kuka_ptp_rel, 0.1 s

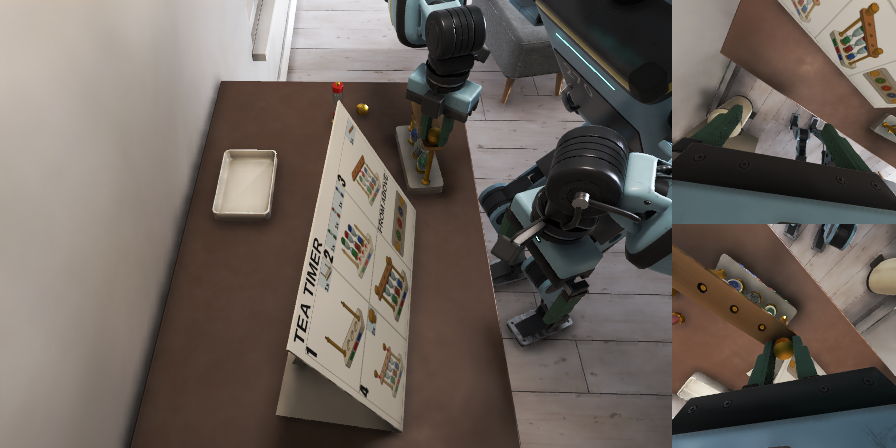R joints 131 13 -81 99 -82 100 -129, 460 1 151, 0 0 -100, -59 81 0, 25. L joints 155 59 -103 103 108 -100 43, 494 337 208, 0 0 -100, 0 -100 0, 110. Torso joints 285. Base. Camera 848 589 809, -19 -56 -80, -94 33 -1

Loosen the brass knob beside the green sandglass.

R: PTP_REL {A1 0.04, A2 -0.32, A3 -0.12, A4 -0.30, A5 -0.04, A6 0.37, A7 -2.02}
R: GRIP(15.7)
L: PTP_REL {A1 -0.07, A2 -0.04, A3 -0.01, A4 -0.06, A5 -0.03, A6 0.03, A7 -0.02}
